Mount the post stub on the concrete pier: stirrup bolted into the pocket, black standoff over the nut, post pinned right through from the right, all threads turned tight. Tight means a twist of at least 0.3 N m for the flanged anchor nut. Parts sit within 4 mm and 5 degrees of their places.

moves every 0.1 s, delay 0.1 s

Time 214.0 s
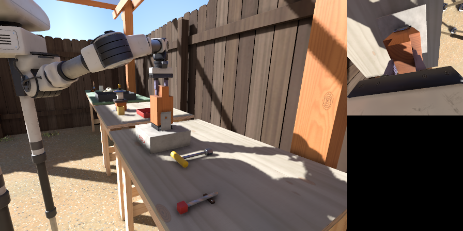C513 R484524472501600501412501452038e454482388

R500502499
R500500499
hold
R500499500
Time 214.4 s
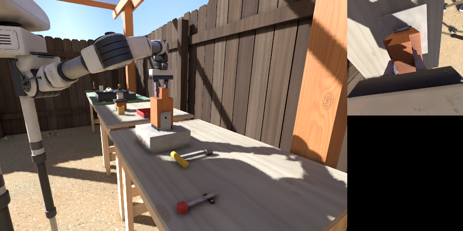C513 R484526472501600501412501452038e454483387

hold
R500501500500500500520
hold
hold
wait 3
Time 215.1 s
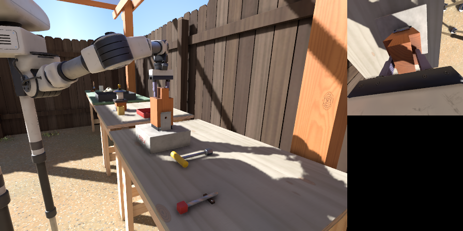C513 R484526472501600500412501452058e454483387

R500499500
R500493500
R500485500
R500472500
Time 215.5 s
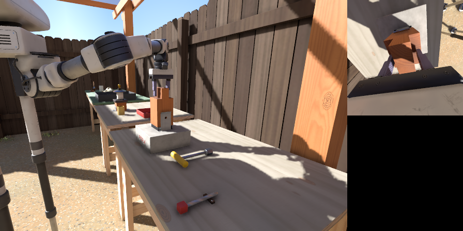C513 R484524472501600501412501452058e454483387

R500463498500501500486e497485505
R501463489502504499500e493487494
R503472477504508498500e487493479
R505495461507514497500
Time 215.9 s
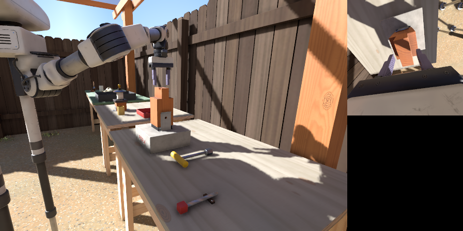C513 R484510469502600503410503456051e452477388

R506518449510518497500
R507529443512520497500
R507531443512520497500
R507531443511520497500e459538449
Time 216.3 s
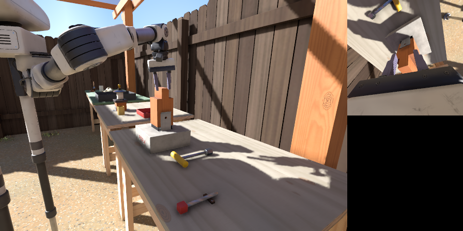C513 R488517448509598516402512481044e442484366

R507531443511520497500e456539455
R507531442511520497500e452540460
R507531442511520496500e449539466
R508531442511521496500
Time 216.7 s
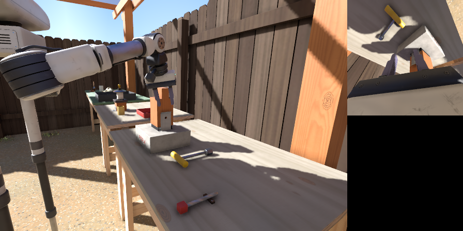C513 R492530423519594529402516513044e424500345

R508530442511521497500
R508530441511520497500
R508531441511520496500e457540492
R508531441511520496500e460540497
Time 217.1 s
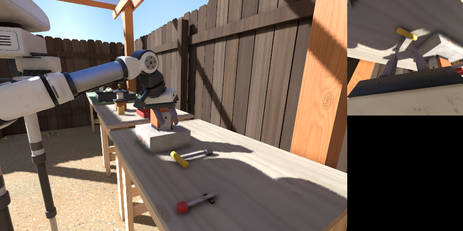C513 R496543398533587536412516544044e403516335

R509530441511521496500
R509531440510521496500
R508530440510520496500
R508530440511520497500
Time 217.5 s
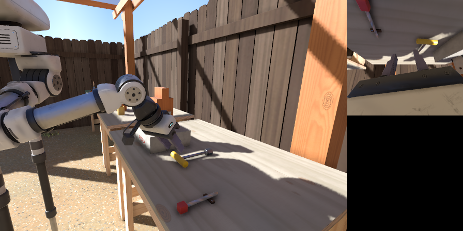C513 R501556373549579537430510570044e388532334

R508531442511520497500
R506534454508516497500
R504535469505511498500
R502529485
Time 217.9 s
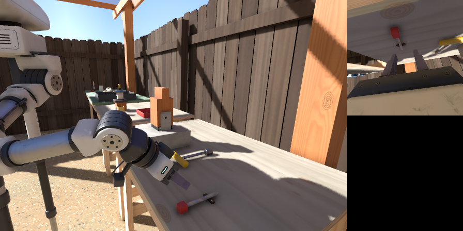C513 R504570351561572534450501586044e380543337

R501520495
R500509499
R500503500
hold
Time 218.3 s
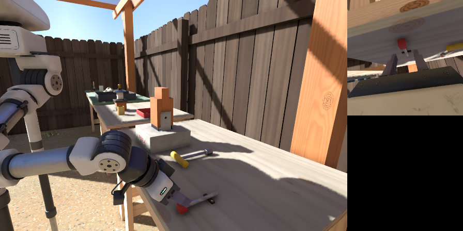C513 R504577349562571534452500588044e379548339

hold
R502503501500501500500
R503507500
R503514500
R502517500
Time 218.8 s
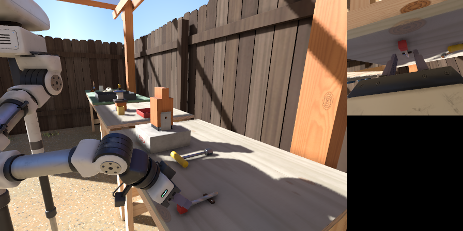C513 R505579349562571533453500588044e380549340

R501516500
R500511500
hold
R500502500
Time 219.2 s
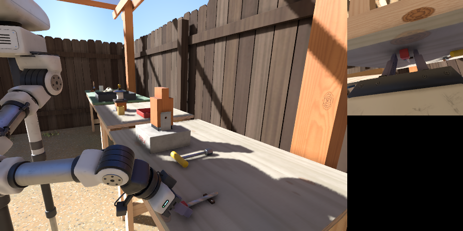C513 R506585349562571533453500588044e380551341

R500500500500500500460
R500500500500500500460
R500500500500500500460
R500500500500500500462
hold
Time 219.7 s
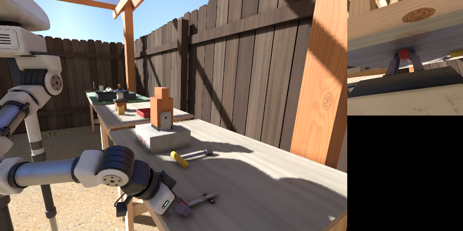C513 R506585349562571533453500588024e380551341

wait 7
R500501500
hold
hold
R500495501
R500488504500498500500
R502480516500492499500
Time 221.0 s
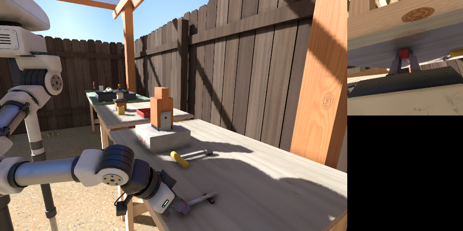C513 R506584349562571533452500588021e380551341

R503477530501484499500
R503478542501478500500
R503480548500474500500
R503481551500473500500
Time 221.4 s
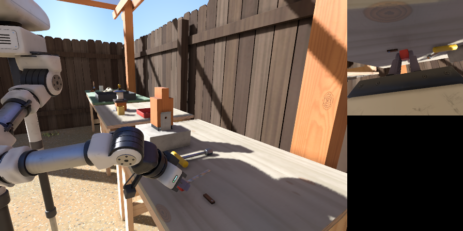C513 R506575363552571548432500573021e385547340

R503481551501473500500
R502481551501472500500
R502482550500472500500e539490507
R502482549500473500500
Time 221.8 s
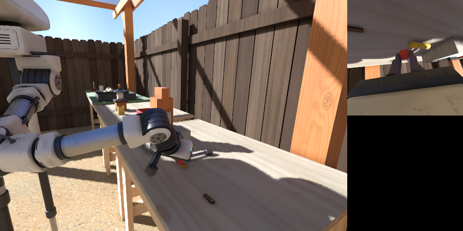C513 R506567385528571565408500540021e399542340

R502482549501473500500
R502481548501473500500
R501482548500473500500
R502482548500473500500
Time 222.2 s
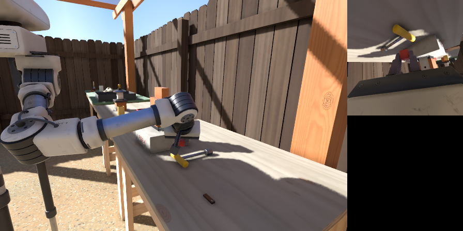C513 R507560406501570571400500501021e416536346

R502482547501473500500
R502483543501475500500
R501485538500478499500
R501492527500484499500
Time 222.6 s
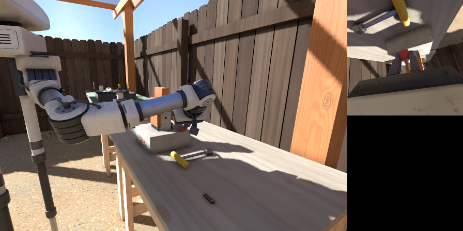C513 R507552425474570566407500464021e435529357

R501499515500491500500
R500501506
R500500502500499500500
R500500500
